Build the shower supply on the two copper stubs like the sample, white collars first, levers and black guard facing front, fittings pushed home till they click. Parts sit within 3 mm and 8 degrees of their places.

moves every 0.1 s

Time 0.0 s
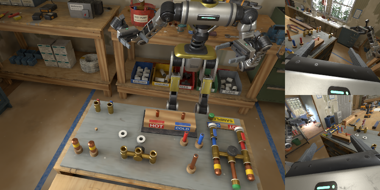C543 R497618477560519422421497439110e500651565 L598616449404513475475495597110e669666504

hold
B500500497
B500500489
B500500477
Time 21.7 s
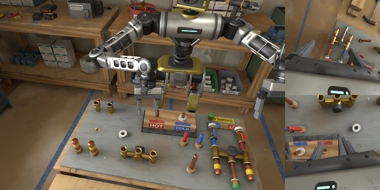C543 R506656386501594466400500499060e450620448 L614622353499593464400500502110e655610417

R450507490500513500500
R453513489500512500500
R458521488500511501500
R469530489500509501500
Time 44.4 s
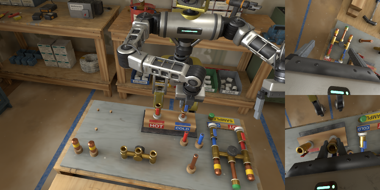C543 R550653396503597526599500488027e487602419 L614622353500593464400500502110e655610417

hold
hold
hold
R499503501
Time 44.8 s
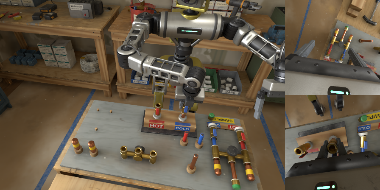C543 R550654396503597526599500487027e487602419 L614622353499593464400500502110e655610417

R499508501500501500500
R499513500
R500516500
R500516500
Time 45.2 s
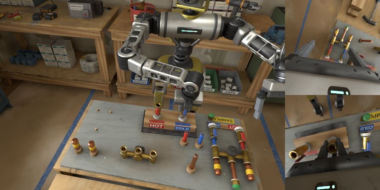C543 R550659396504597526599500486027e487605420 L614622353499593464400500502110e655610417

R500517500
R500520501
R500523501
R500522501
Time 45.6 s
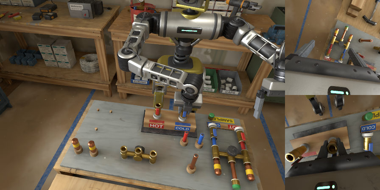C543 R550662396504597525599500486027e487606420 L613621353499593464400500502110e655610417

hold
hold
R500511501
R500504501
R500500501
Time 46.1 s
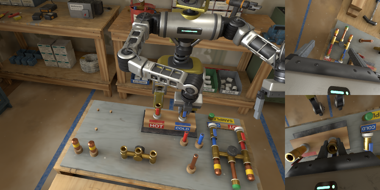C543 R550662396503597525599500486027e487606420 L614622353500593464400500502110e655610417

R500498501
R500497501
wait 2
R500497501501500500511
hold
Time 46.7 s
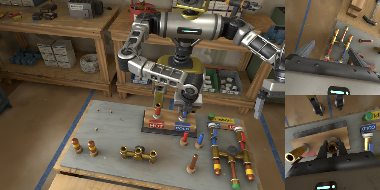C543 R550661396503597526599500487038e487606420 L614622353499593464400500502110e655610417

hold
hold
hold
hold
R500497500
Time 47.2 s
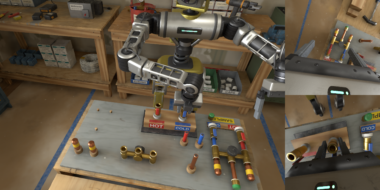C543 R550661396503597526599500486038e487606420 L614622353499593464400500502110e655610417

R500490499
R500478497
R499465495500501500500
R501464492500509500500
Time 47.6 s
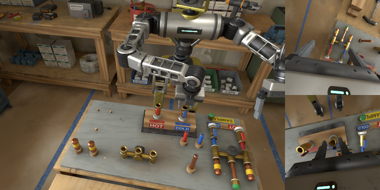C543 R550649394504597526599500484038e487601419 L614622353499593464400500502110e655610417

R505474489501522500500
R507487488502530499500
R508496488501533499500
R508501488501534499500
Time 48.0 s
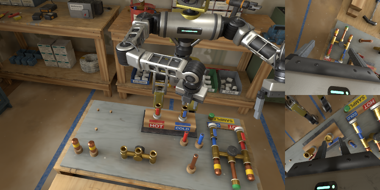C543 R553644389516596523582500443038e487599419 L614622353499593464400500502110e655610417

R509503488501534499500
R509504488501534499500
R508504488501534499500
R507504487501534498500
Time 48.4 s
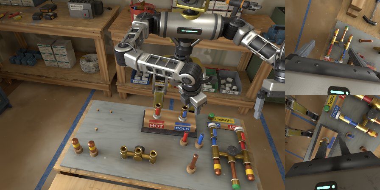C543 R557646384527595513543500410038e485600420 L614622353499593464400500502110e655610417

R507504487500534498500
R507504487500534498500
R507503487500534498500
R506504487500534499500
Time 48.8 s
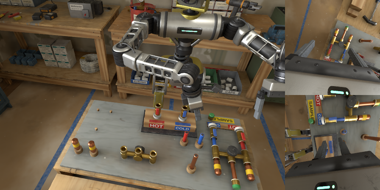C543 R560647378533594497493500400038e483600420 L614622353499593464400500502110e655610417

R506504486500534499500
R506505487500534498500
R506507486499535498500
R506510486499534499500
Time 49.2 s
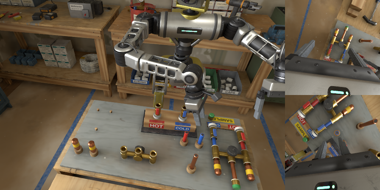C543 R562650372529594480444500417038e484600420 L614622353500593464400500502110e655610417

R505513486499534499500
R505520484499533499500
R506531483499531499500
R505538485499524499500
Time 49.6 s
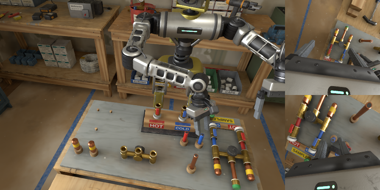C543 R565661365518593468412500452038e491603418 L614622353500593464400500502110e655610417

R504540489499512499500
R503535493
R502525496
R501513498
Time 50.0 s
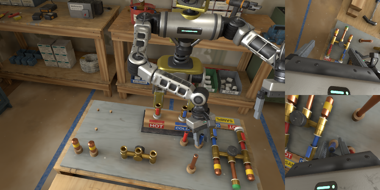C543 R566674362516593467410500457038e497611419 L614622353499593464400500502110e655610417

R500505499
hold
hold
R500499501500500500462
hold
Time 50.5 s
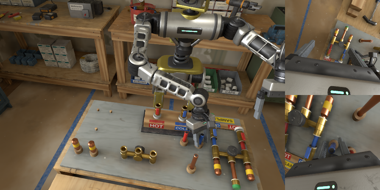C543 R566675362516593466410500457026e497611419 L614622353499593464400500502110e655610417

R501500500
hold
hold
hold
R500499500
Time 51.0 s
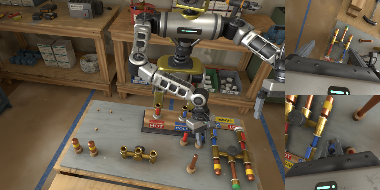C543 R566675362516593466410500457014e497611419 L614622353499593464400500502110e655610417

R500493500
R500485500
R500475500
R499466501
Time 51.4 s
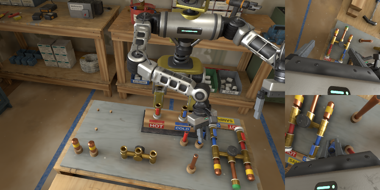C543 R566666362516593466410500457014e496608418 L614622353499593464400500502110e655610417

R496459507e489475499
R492456515
R486460526500501500500
R482466535
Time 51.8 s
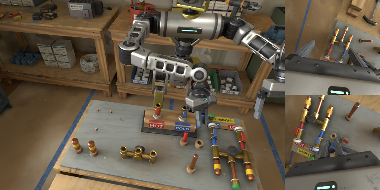C543 R562649371516592466409500458014e489598419 L614622353499593464400500502110e655610417

R480469538
R480473539
R481480538
R483489533
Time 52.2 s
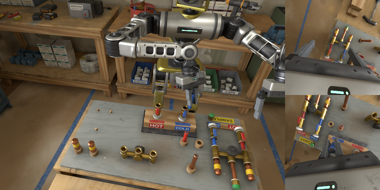C543 R553638387516592465409500458014e476591423 L614622353499593464400500502110e655610417

R489502520
R496512508
R500510502
R500503500
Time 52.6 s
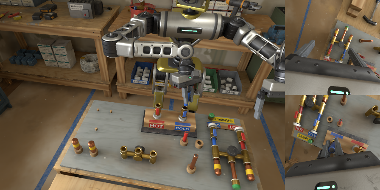C543 R551641391516593466409500458014e472592425 L614622353499593464400500502110e655610417

hold
hold
R500504499
R500509499
R500515500
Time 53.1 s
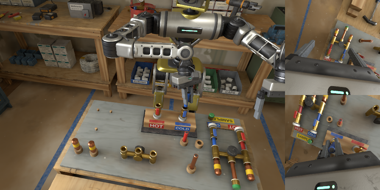C543 R551643391516593466409500458014e472593425 L614622353499593464400500502110e655610417

R500518501
R500518500
R500523500
R500518498
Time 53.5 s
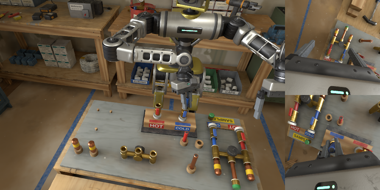C543 R551649391516593466409500458014e472597425 L614622353499593464400500502110e655610417

R501519498
R501520497
hold
hold
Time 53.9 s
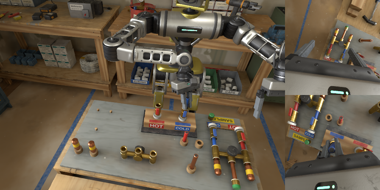C543 R551649391516593466409500458014e472597425 L613621354499593464400500502110e655610417

hold
R500512499e500501500
R500505500
R501502500
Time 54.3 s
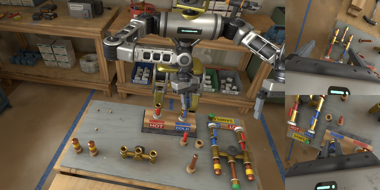C543 R551649391516593466409500458014e472596425 L614622353499593464400500502110e655610417

R501499500
hold
hold
R501498500500500500523
hold
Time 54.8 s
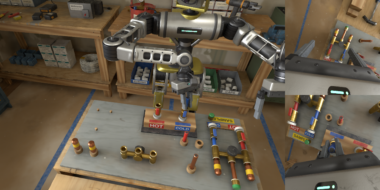C543 R552649391516593466409500458032e472596424 L614622353499593464400500502110e655610417

hold
hold
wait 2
R499499500
R499494501
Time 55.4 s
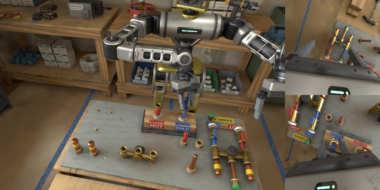C543 R551648391516593466409500458037e472596425 L614622353499593464400500502110e655610417

R499485502
R498471504
R496461503501501500500
R495469486503503501500
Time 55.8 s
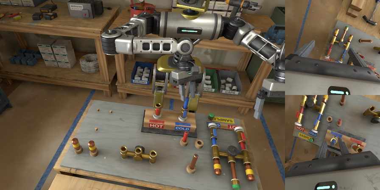C543 R550635392515593467409500459037e471590425 L614622353499593464400500502110e655610417

R494485468506504503500
R496508460507504503500
R498526460506504502500
R499540467504503502500
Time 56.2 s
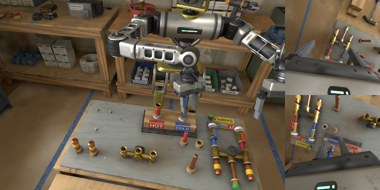C543 R549640375510596475406500465037e478591422 L614622353500593464400500502110e655610417

R500548474502503501500
R501552482501502501500
R501553487
R501551491500500500500
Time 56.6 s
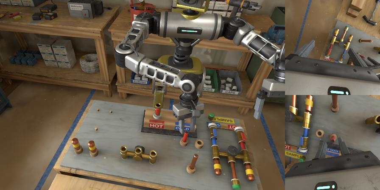C543 R549662367508597477406500467037e484601420 L614622353500593464400500502110e655610417

R502544494
R502532497
R501520499
R500509499
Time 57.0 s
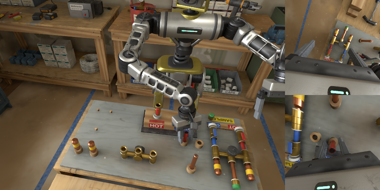C543 R549675366508597477406500467037e487609420 L614622353499593464400500502110e655610417

hold
R500500500
hold
R500500500500500500462
hold
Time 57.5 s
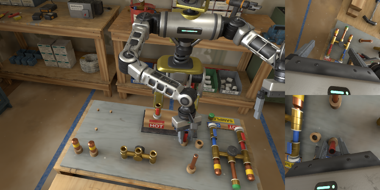C543 R549675366508597477406500467019e487609420 L614622353499593464400500502110e655610417

hold
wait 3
R500499500
R500493500
R500486500
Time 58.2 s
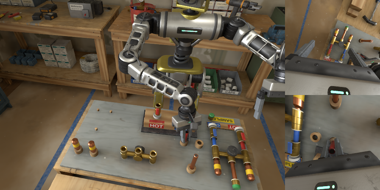C543 R550674366508597477406500467014e487609420 L614622353499593464400500502110e655610417

R500476500
R499467501
R496459504500501500500
R492456509500502500500
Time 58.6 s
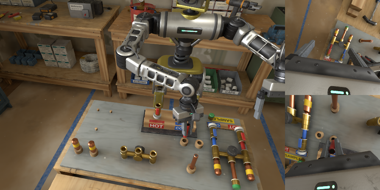C543 R549660367508597477405500467014e485602420 L614622353499593464400500502110e655610417

R483459517500503501500e478476506
R476465525501504500500e470478511 Le500500500
R470473530501505500500
R467479533501506500500
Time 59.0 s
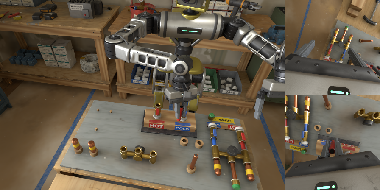C543 R541645375507597476404500472014e472593425 L614622353499593464400500502110e655610417

R467481535501506500500
R467483535501506500500
R468491532501506501500
R473499527500505501500
